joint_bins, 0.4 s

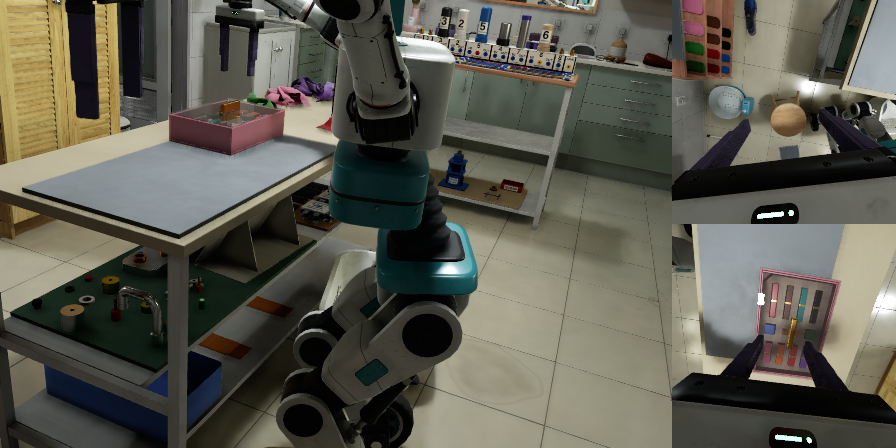R joints 109 66 -84 72 -90 115 -64, 461 -502 215, 0 0 -100, 95 -32 0, 75. L joints -13 132 22 74 129 -104 2, 406 471 325, 0 0 -100, 0 -100 0, 128. Torso joints 254. Base. Camera 76 1238 508, 3 -92 -38, -99 -8 10

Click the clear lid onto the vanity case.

207 135 52 158 166 129 150 254 128 128 128 128 128 128 128 255 128 128 128 128
